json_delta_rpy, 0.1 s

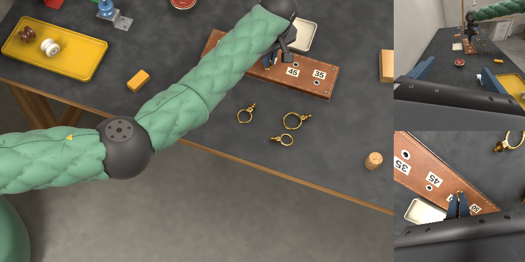R 1052 -309 45, 0 0 -100, -100 2 0, 4. L 828 211 233, 54 -80 -24, -83 -48 -29, 110. Camera 455 -925 1301, 24 39 -89, 84 -54 -1

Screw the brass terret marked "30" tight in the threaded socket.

{"right": {"position": {"x": 0.0, "y": -0.1, "z": 0.0}, "grip": 0.37}, "left": {"position": {"x": 0.4, "y": 0.0, "z": -0.3}}}
